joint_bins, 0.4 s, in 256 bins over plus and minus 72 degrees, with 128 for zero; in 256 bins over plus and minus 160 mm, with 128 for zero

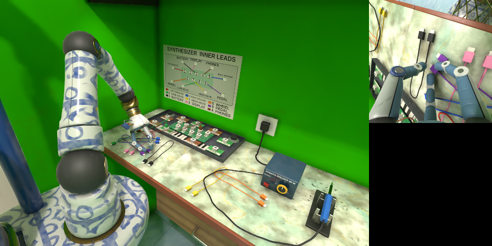R joints -63 38 -19 104 -15 67 -37, 371 196 904, 0 -60 -80, -1 80 -60, 20, tips 0 -18 147, 16 9 146, -16 9 146. Torso joints 524. Base. Camera -34 -445 1427, 61 63 -47, 73 -68 3

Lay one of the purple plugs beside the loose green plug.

128 132 127 123 128 132 129 37 128 128 128 128 128 128 128 128 128 128 128 128 128
